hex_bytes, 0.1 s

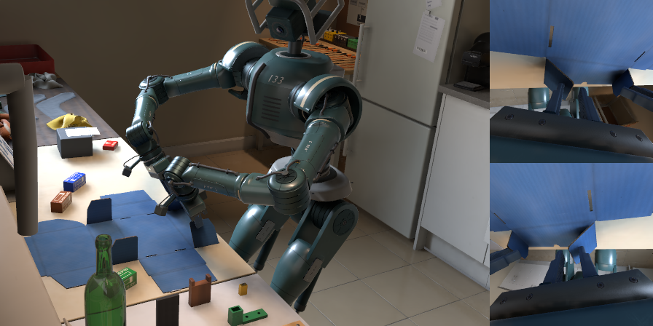R -156 774 1599, 51 85 -10, -37 32 87, 28. L -85 773 1463, 19 86 48, -52 -33 79, 28. Base. Camera 1602, 2 38 92, 100 -6 0

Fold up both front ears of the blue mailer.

8247E6859886807808BF3822817855770812800BDC800800800
